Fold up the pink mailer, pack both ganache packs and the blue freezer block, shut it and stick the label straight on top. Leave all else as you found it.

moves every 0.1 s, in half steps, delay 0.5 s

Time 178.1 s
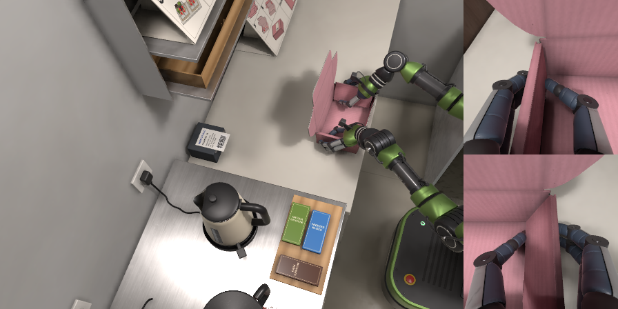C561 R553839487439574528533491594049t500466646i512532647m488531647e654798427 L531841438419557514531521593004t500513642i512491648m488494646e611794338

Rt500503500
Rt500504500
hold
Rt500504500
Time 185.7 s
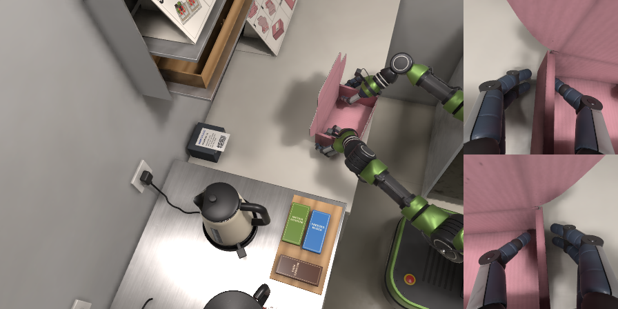C561 R556837487438572533546499589031t500476646i512523647m488525646e658799422 L529839437445572542545483588029t500523645i512478647m488477647e607795332

R475498503500482500500t500505500i500495500m500496500 L507500490488482504500t500495500i500506500m500505500
R477498502500482500500t500505500i500495500m500496500 L509500491480482510500t500499500i500506500m500505500
R480500500500484500500t500505500i500495500m500496500 L510500493476484515500t500501500i500506500m500501500
R487504499502490499500t500500499i500500499m500496501 L508502497470490524500t500492497i500506497m500506498
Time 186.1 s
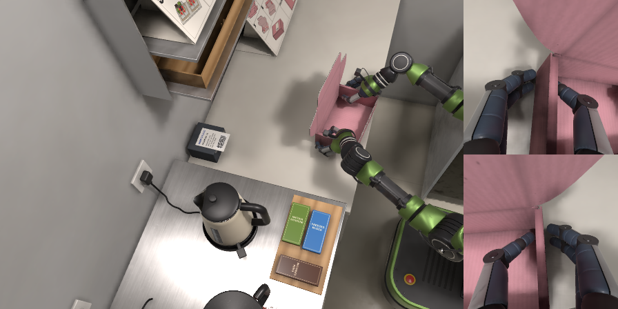C561 R555838487438572531545500589019t500483646i512517647m488520646e657799424 L529839437448573544544479587015t500517645i512486647m488483647e607795332

R493506498504496499500m500496500 L506506498470496530500t500483492i500511494m500510495
Rt500499499i500499499m500495500 L504510499472500533500t500477489i500516491m500515493
R500504497m500494500 L504514499480502534500t500480490i500517491
Rt500504499i500496499m500497499 L506516498486502532500i500519491
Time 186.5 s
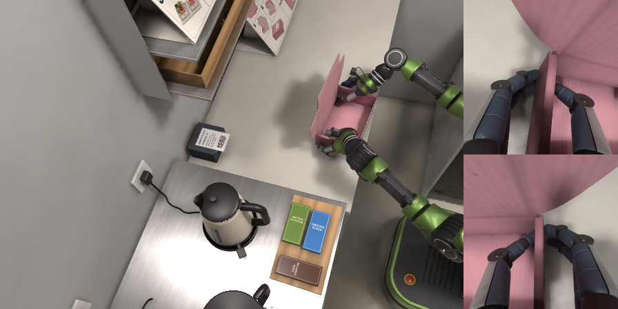C561 R551838488435572524535500594010t500488646i512513647m488515646e652797428 L530840436441575532535488593008t500514646i512491648m488488647e609795333

R500500497t500512495i500490496m500492496 L505520496490504527500t500482491i500520490
Rt500519491i500485494m500486493 L504520495494504519500t500483492
Rt500519490i500484493m500484492 L504520495
Ri500484493 L502520493499502506500t500483491i500520490
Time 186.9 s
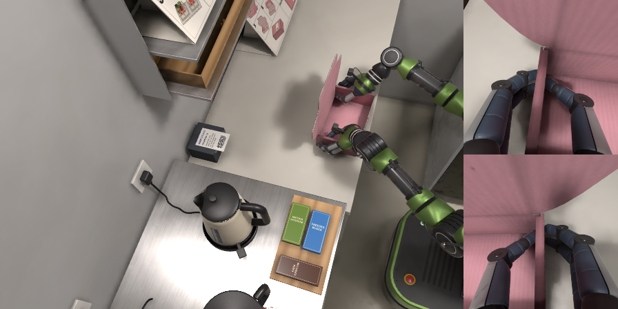C561 R550839488435572524532498595009t500487645i512514647m488512647e652797429 L530840435430568519533508594004t500511644i512490647m488490646e610795335

L502520493
Rt500517492
hold
hold
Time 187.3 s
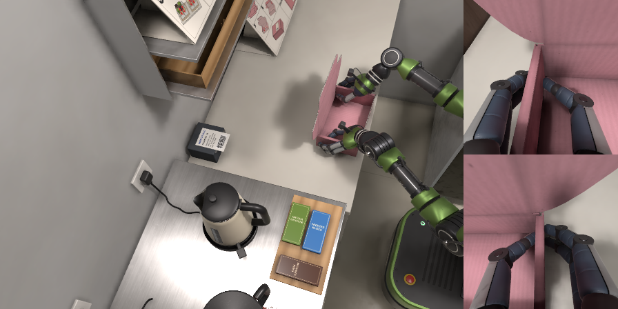C561 R550839488435572524533498595004t500490644i512512646m488511646e652797429 L530841436419556516532520593003t500510643i512489648m488491645e612795336

L501520492501506504500t500488495i500517493m500510496
L500520493504512505500t500491497i500514494m500507497
L500518493508512504500t500493498i500512495m500506498
L499518491511508505500t500496499i500512496m500505499
L499516491514506505500t500497499i500511496m500504499
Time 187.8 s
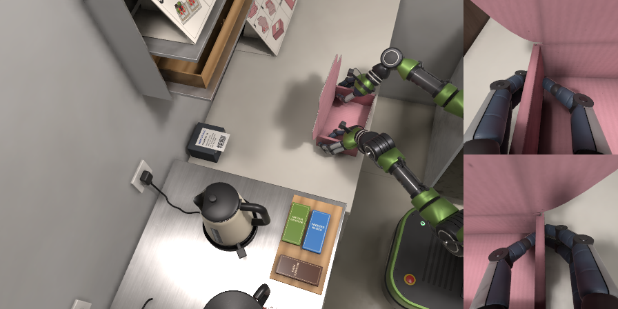C561 R550839488435572524533498595004t500490644i512512646m488511646e652797429 L530841436419556516533520592003t500509643i512488648m488490645e612795336

L501516492513506508500t500498500
L501516492510508507500i500510497m500504499
Lt500499500m500503499
Li500509497
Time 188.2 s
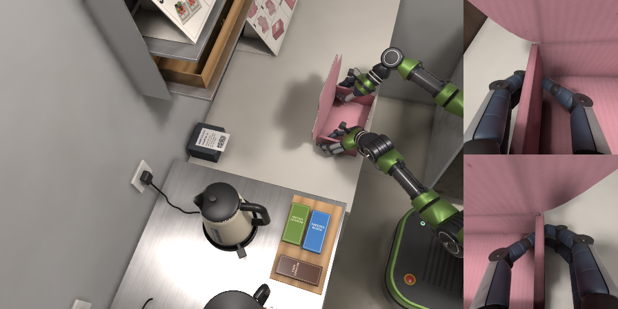C561 R550839488435572524533498595004t500490644i512512646m488510646e652797429 L531841436420556520536519591004t500509643i512486648m488489646e612795335

hold
hold
R498496501t500513493i500488495m500489495 L502496493t500499500i500506498m500502500
R500490500t500505498i500496499m500496499 L502476493i500502499m500501500
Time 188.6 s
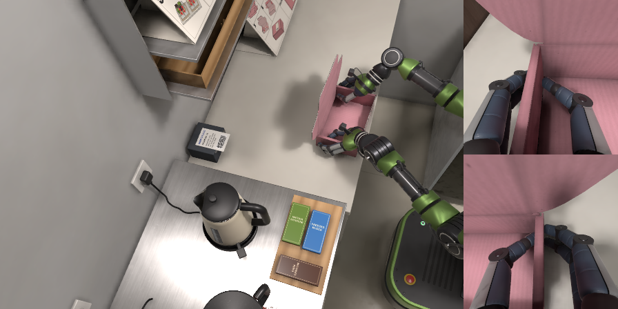C561 R550838488435572524532498595004t500490644i512512646m488510646e652797429 L530841436419555521535516593006t500510644i512486648m488488646e612796334

R504468499t500499500i500501500m500501500 L505452496t500501500i500499500m500499500
R512444499t500499500i500503500m500503500 L509430496t500502500i500498500m500498500
R522418496t500498500i500504500m500505500 L520414493t500504500i500498500m500498500
R531404492507498502500t500498499i500505500m500506500 L531402488506508501500t500505500i500497499m500497499
R550414501532484514500t500488500i500513501m500513501 L561408482510508490500t500513500i500488498m500488499
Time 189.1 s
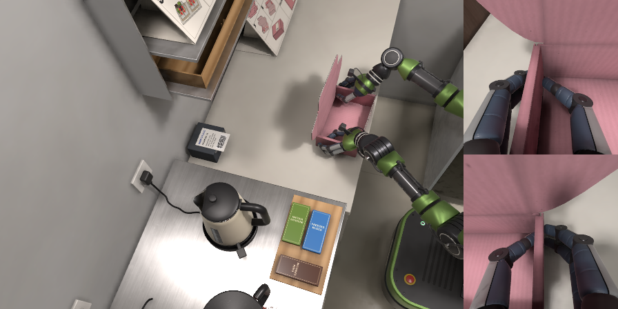C561 R550838487435572523532499595004t500489644i512511646m488510646e652797429 L530841435419555520535516592006t500510644i512486648m488488647e612796333

R568436512562470527500t500477500i500520501m500520501 L590424481515510479500t500521501i500478497m500477499
R582450524582460534500t500467499i500526501m500526501 L605446508515512469500t500527501i500470496m500467498
R585452532592456534500t500463496i500528500m500529500 L597464541508514464500t500529501i500467496m500464497
R575452545595452532500t500460493i500529500m500529500 L566496580497514458500t500529500i500474499m500471499
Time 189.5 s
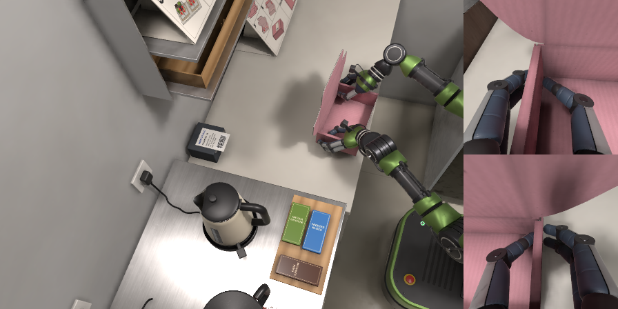C561 R551831487435572523532498595010t500486645i512513646m488512646e653797428 L531831435418553523536515592011t500512644i512483649m488485647e614797331

R560454558596452526500t500469495i500529499m500529499 L534530604485510452500t500529500i500480501m500473498
R535460576595448522500t500478499i500529498m500523500 L505570595470502445500t500523501i500481502m500473498
R514462587592444517500t500495504i500518499m500515500 L488600568462498444500t500514500m500488501
R493462589588438515500t500503505i500508499m500510499 L485612533469496458500t500509499i500492500
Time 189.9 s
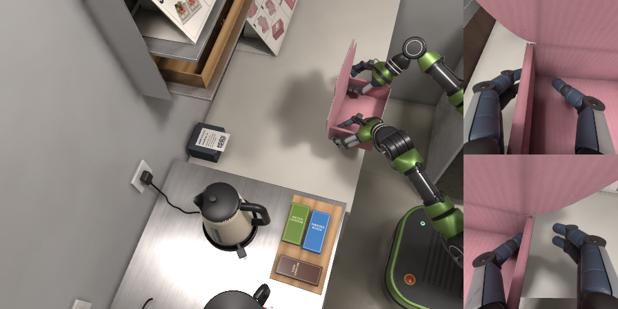C561 R562817488423555532520474594052t500462645i512531647m488530647e661799421 L544817434425559531541506591049t500531645i512465646m488465646e618798325

R479460580584432513500 L487606512482498476500m500505502
R459460549581426513500t500504502i500498501 L491590501
R443462517575422512500i500499500m500501500 L494568499
R430468489570416511500 L496542498500500500500
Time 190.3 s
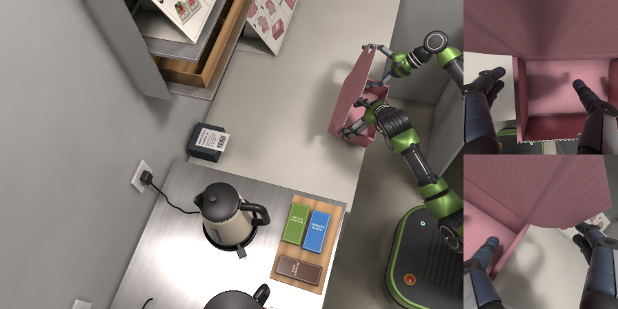C561 R573808498406521528504427568126t500421640i512567647m488564647e664800419 L553821449446579529547500588118t500566646i512434646m488428645e612793341

R425472475565414512500
R423476472558410512500 Lm500501501
R427480471551414512500 Lt500496502
R450484479534438510500
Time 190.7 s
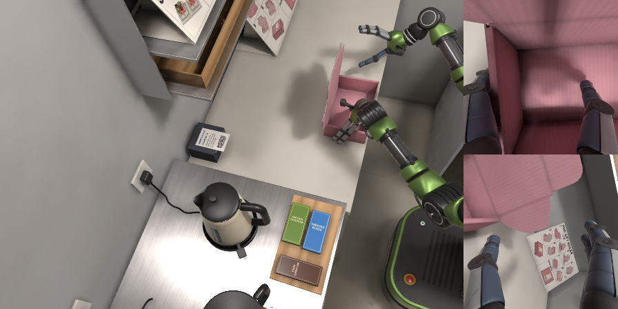C561 R569802512400506494493402520126t500424645i512575646m488573646e656795440 L551841454462591515546504589126t500575646i512426646m488425646e604786353

R476490488 Lt500495502
Lm500504502
Rt500502500 Lt500494502m500505502
Lt500494503m500506502
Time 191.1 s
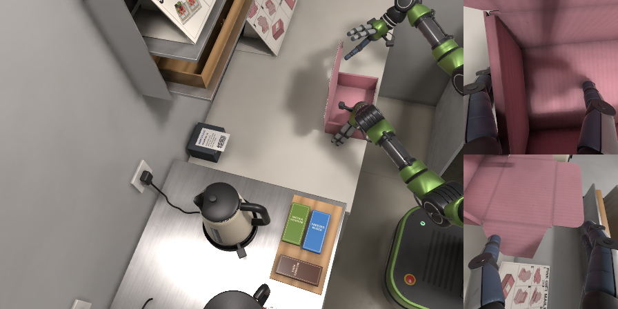C561 R557797508416511447502403477126t500424645i512574646m488574647e644784458 L550843455462591517546502589126t500578644i512426646m488425646e603786353

Rt500502501 Lt500493503
Lt500492504m500507503
R500500497 Lm500508503
R511500495 Lt500491504
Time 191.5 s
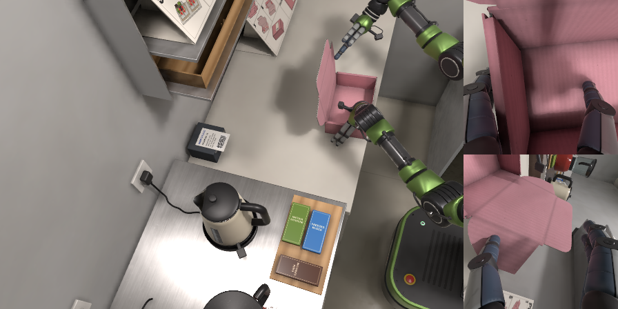C561 R551795506433517428513407465126t500424645i512574646m488574647e635775466 L550844455462591517545502589126t500578644i512426646m488423645e603786353

R523500491 L505506489t500491504m500509503
R531498492t500501500 L506466488t500490504m500509504
R531498495 L511418487t500490504m500509503
R522496496 L510378490t500493502m500501500
Rt500499500 L515368497498498501500t500503498m500496498
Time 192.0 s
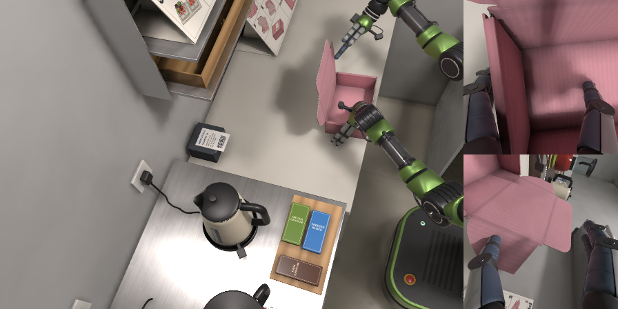C561 R551795506433518428513407465126t500425646i512574646m488574647e636776466 L550844455462591517545502589126t500578644i512426646m488423645e603786353

L523386518500492500500t500506497m500494498
Rt500499500 L531416549500488500500t500507498
L542462581500486500500t500504499
R500500500502500499500 L543510593498486501500
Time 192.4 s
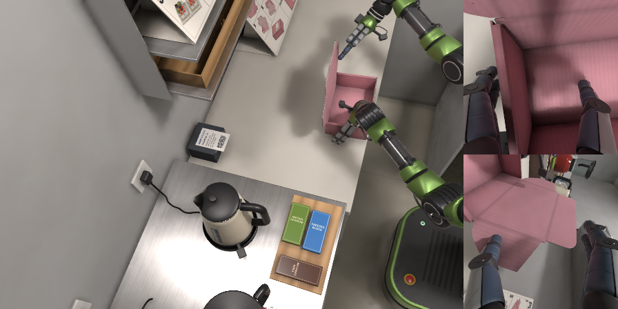C561 R555795505432517428513407465126t500426646i512574646m488574647e638778464 L551839454463591516546503589124t500570648i512426646m488431648e604787352

L529564570500488500500
L508600539500492500500
L494618512
L490612500
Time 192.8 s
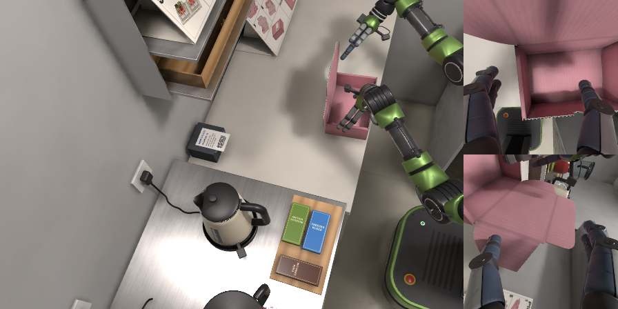C561 R556795504433517428514407465126t500425646i512574646m488574647e639779464 L554818457462591514542503591126t500573646i512426646m488427647e604785356

L490596497
L493572498
L496542498
hold
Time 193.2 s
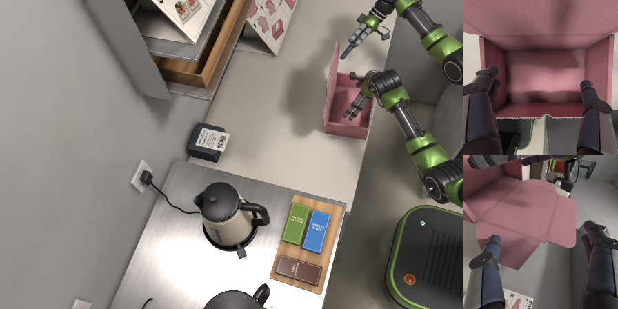C561 R556795505433518428513407465126t500425646i512574646m488574647e639779463 L559829471461592510535505594126t500575646i512426646m488426647e605777367

hold
Lm500503501
Lt500499500
Lm500504502
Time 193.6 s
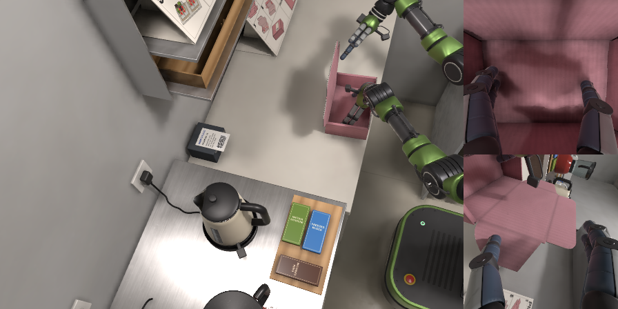C561 R556795505433518428513407465126t500425646i512574646m488574647e639779464 L558843472461591512535503594126t500576645i512426646m488424646e604775369

Lm500505502
Lm500506503
R498500501
Lm500507503
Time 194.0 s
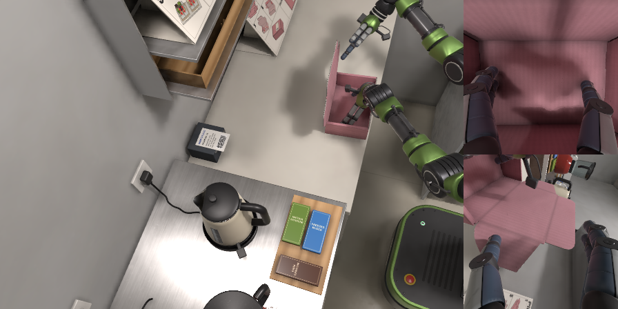C561 R557795505433518428513407465126t500425646i512574646m488574647e639778464 L558843472461591512535503594126t500575645i512426646m488423645e603774370

Lt500499501m500507503
Lm500508503
hold
Lm500509504
L500520490t500498501
L500516490m500509504
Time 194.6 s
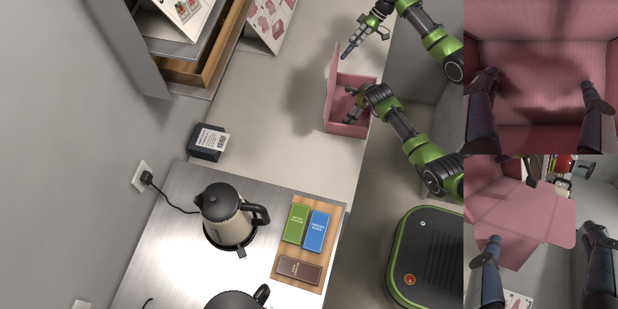C561 R556795505433518428513407465126t500425646i512574646m488574647e639778464 L558843472461591512535503594126t500576645i512426646m488423646e603774370

L497514482m500509503
R500498497 L491514474m500510503
L485514462500502500500t500497501
L478514449500504500500
L475516442502506499500t500496501m500505502
L474516437502506499500m500503501
L474516440502506499500m500501501
